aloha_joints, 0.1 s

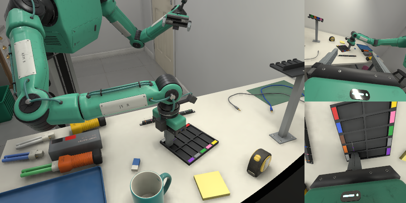R joints 44 44 -47 87 58 -94 152, 619 -358 18, -1 0 -100, 84 -55 0, 0. L joints 20 34 -9 113 110 -66 140, 534 151 277, 15 -99 -7, -97 -16 20, 110. Torso joints 656. Camera 762 -900 542, -28 79 -54, 95 30 -6
[0.341, 0.588, -0.151, 1.970, 1.927, -1.156, 2.442, 1.00, 0.760, 0.776, -0.813, 1.513, 1.018, -1.648, 2.648, 0.00, 0.656]

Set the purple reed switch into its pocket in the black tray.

[0.341, 0.588, -0.151, 1.970, 1.927, -1.156, 2.442, 1.00, 0.761, 0.775, -0.812, 1.515, 1.019, -1.651, 2.649, 0.00, 0.656]
